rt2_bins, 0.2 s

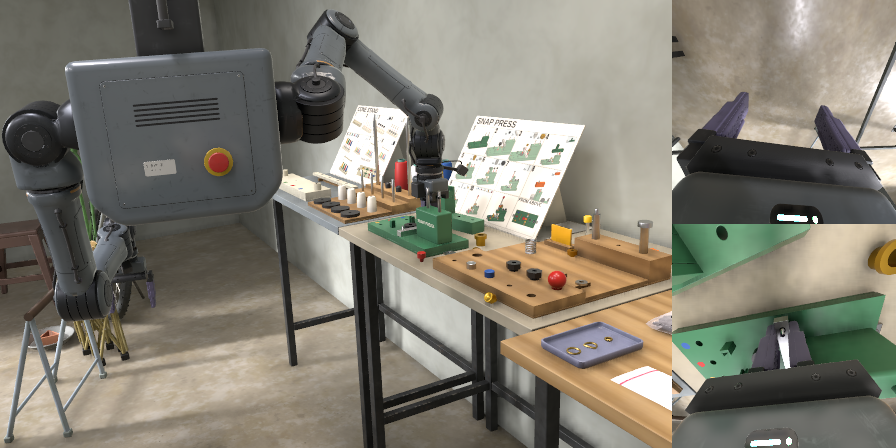R 320 -560 836, 0 0 -100, -97 -23 0, 17. L 469 220 673, 0 0 -100, 0 100 0, 94. Base. Camera -1126 -71 1268, 95 -16 -26, -19 -98 -7

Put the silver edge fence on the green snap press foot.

0 128 128 128 128 128 128 167 128 128 128 128 128 128 0 128 128 128
